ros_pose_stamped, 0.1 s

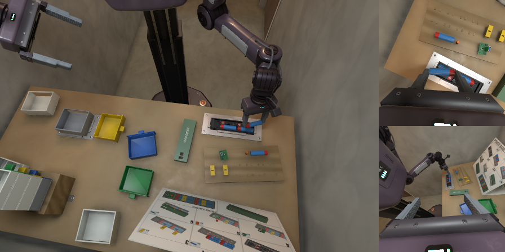R 299 -173 449, 1 81 -59, 97 -14 -19, 110. L 375 343 85, 25 2 -97, 18 -98 2, 64. Base. Camera 692 113 806, -40 -3 -92, 4 100 -5
right_pose: {position: {x: 0.2990, y: -0.1735, z: 0.4490}, orientation: {x: -0.701, y: -0.550, z: -0.283, w: 0.356}}
right_gripper: {position: 0.1100}
left_pose: {position: {x: 0.3748, y: 0.3431, z: 0.0850}, orientation: {x: -0.988, y: -0.091, z: -0.125, w: 0.001}}
left_gripper: {position: 0.0641}
base: {forward: 0.0000, left: 0.0000, turn_left: 0.000}

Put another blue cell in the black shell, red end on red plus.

right_pose: {position: {x: 0.2990, y: -0.1737, z: 0.4489}, orientation: {x: -0.701, y: -0.550, z: -0.283, w: 0.355}}
left_pose: {position: {x: 0.3584, y: 0.3307, z: 0.0726}, orientation: {x: -0.987, y: 0.049, z: -0.152, w: -0.013}}
left_gripper: {position: 0.0595}
base: {forward: 0.0000, left: 0.0001, turn_left: 0.000}
